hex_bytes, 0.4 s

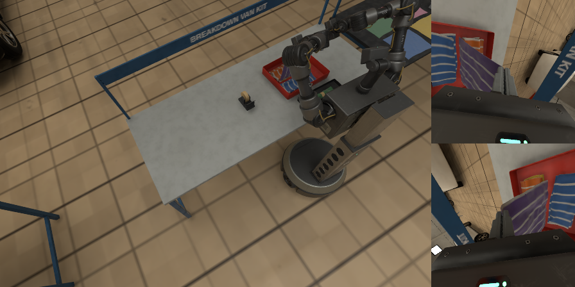R 596 1057 1307, -33 72 61, 35 69 -64, 2. L 379 1058 1189, -33 73 60, -34 -69 64, 2. Base. Camera 1407, -8 89 45, 100 9 0

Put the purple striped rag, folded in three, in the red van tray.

7FE90485F73980A7FDF477FE70786B8B77ED80BF62800800800
